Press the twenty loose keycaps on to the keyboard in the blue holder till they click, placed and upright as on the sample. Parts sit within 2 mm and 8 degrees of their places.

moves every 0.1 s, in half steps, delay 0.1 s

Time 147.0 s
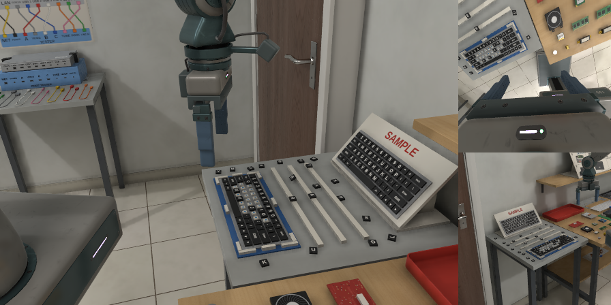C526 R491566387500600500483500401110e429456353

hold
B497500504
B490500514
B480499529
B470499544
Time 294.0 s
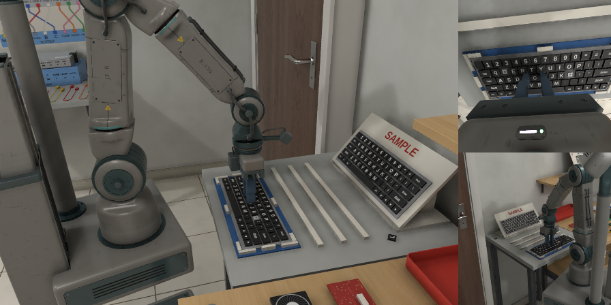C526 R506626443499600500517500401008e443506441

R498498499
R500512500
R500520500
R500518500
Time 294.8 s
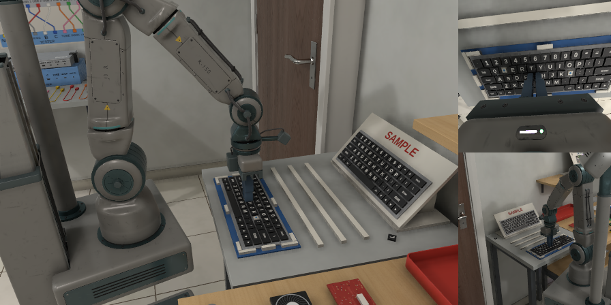C526 R505627443499600500517500401005e443506441

R525476489500492500500
R548476473501484498500
R578482460500474500500
R596484449500468500500
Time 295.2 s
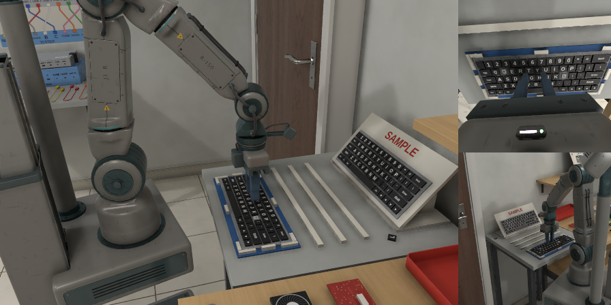C526 R510624441500600500522500403026e444507441

R608490444500464500500
R608492444500462500500
R608496444500462500500
R608498444499464497500
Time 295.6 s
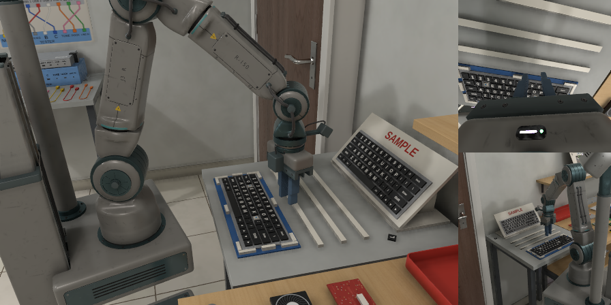C526 R533621429499600500548501412026e466511439

R606500444499464497500
R606502445501464498500
R608506444501464498500
R606508444501464498500
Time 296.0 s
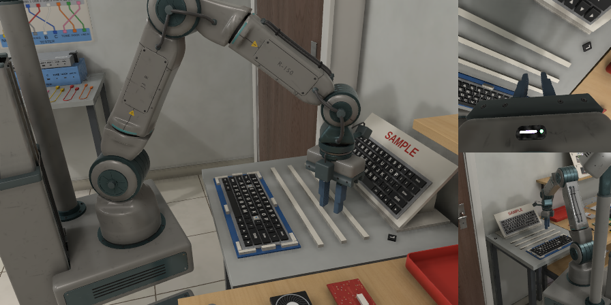C526 R552621419499600500567501425026e479517436

R601512448498466499500
R590516453498468499500
R567518467499478497500
R541516477501486498500
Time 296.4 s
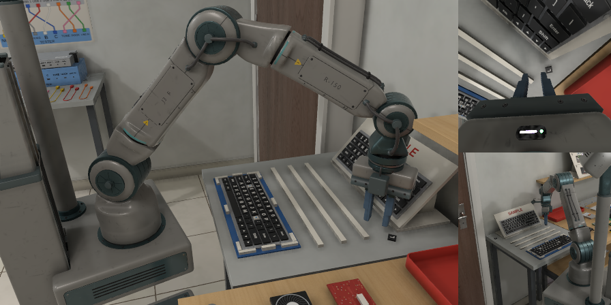C526 R574624407499600500584501446026e498532428

R518508491
R508504496
hold
hold
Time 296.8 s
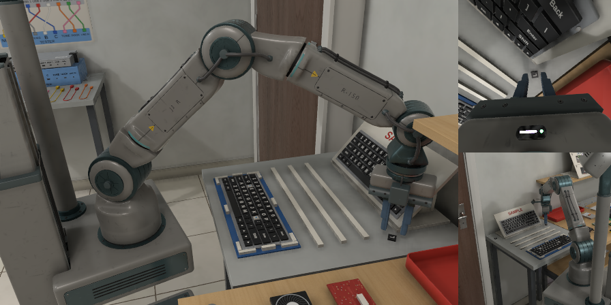C526 R578626405499600500586501449026e500534427

hold
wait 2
R497514501
R497524501
R497526501
